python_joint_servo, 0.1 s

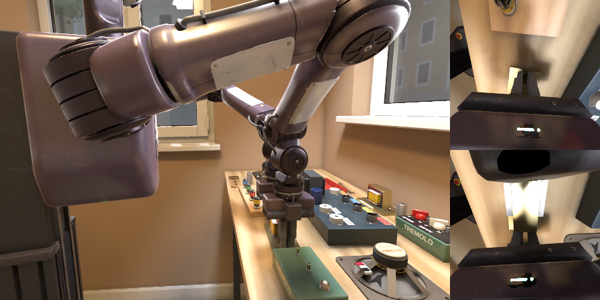R joints 109 21 -124 108 -60 9 97, 426 -81 22, 0 0 -100, 98 -22 0, 9. L joints 104 14 -119 95 -63 11 68, 465 38 23, 0 0 -100, 98 -22 0, 9. Torso joints 685. Base. Camera 120 -562 338, 30 94 -15, 95 -31 -2
right.servo_j([1.899, 0.372, -2.159, 1.891, -1.043, 0.149, 1.689])
right.gripper.move(0.009)
left.servo_j([1.820, 0.238, -2.078, 1.661, -1.108, 0.195, 1.188])
left.gripper.move(0.009)
torso.move(0.685)
base.move(0.000, 0.000, 0.000)

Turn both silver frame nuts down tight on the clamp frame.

right.servo_j([1.849, 0.397, -2.094, 1.890, -1.107, 0.116, 2.161])
right.gripper.move(0.000)
left.servo_j([1.879, 0.202, -2.157, 1.665, -1.026, 0.248, 0.736])
left.gripper.move(0.000)
